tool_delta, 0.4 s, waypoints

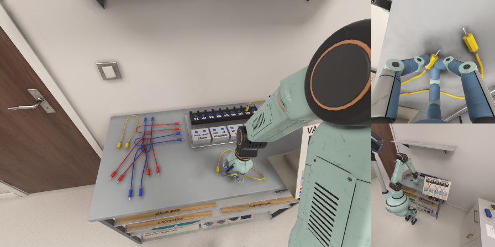R 206 648 308, 0 100 0, -15 0 99, 6, tips 0 -15 146, 5 8 143, -6 7 143. Base. Camera 1523, 0 74 68, 100 0 0

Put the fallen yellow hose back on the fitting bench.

R500500500499500501504t500496500i510502503m491502503 B500500500
